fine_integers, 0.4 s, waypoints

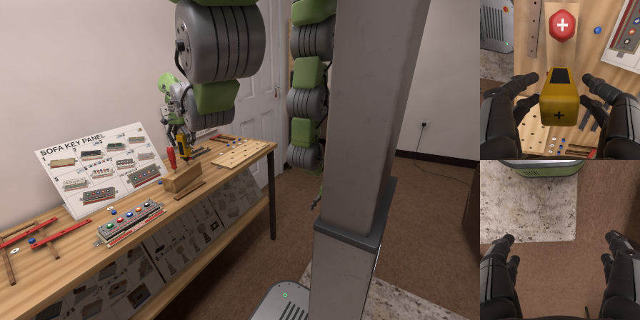R 66 -423 610, 0 0 -100, 100 -1 0, 126, tips 18 -74 147, 18 74 147, -18 74 147, -18 -74 147. L 624 -61 1003, 0 0 -100, 98 19 0, 62, tips 19 39 147, 18 -38 147, -18 -39 146, -18 38 146. Base. Camera -181 475 1330, 60 -68 -43, -78 -62 -9
6588,-42294,60966,22280,22137,-86,12610,1842,-7386,14666,1842,7368,14672,-1842,7369,14672,-1842,-7368,14672,62386,-6140,100284,-19938,-24234,36,6166,1852,3917,14676,1842,-3849,14675,-1842,-3852,14646,-1842,3832,14630,0,0,0

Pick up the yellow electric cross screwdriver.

6563,-42273,60943,22274,22130,-100,12610,1842,-7381,14669,1842,7362,14675,-1842,7362,14675,-1842,-7362,14675,62352,-6131,97253,-19962,-24280,16,6186,1853,3898,14675,1842,-3949,14675,-1842,-3885,14649,-1842,3864,14633,0,11,1
